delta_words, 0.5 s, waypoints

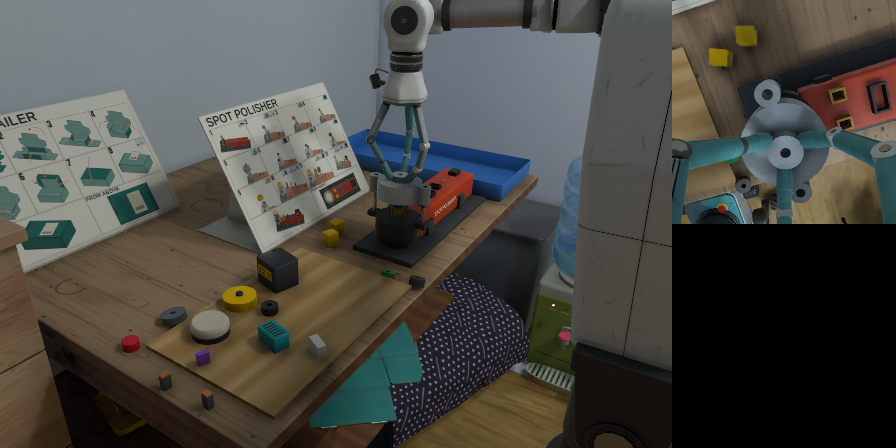R 128 386 1022, 0 100 0, 99 0 15, 27, tips 0 -18 199, 17 11 199, -17 11 199. Base. Camera 1297, 0 44 90, 100 0 0

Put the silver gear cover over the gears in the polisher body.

R down 39 close 15t500520493i473485488m527484488 B500500500
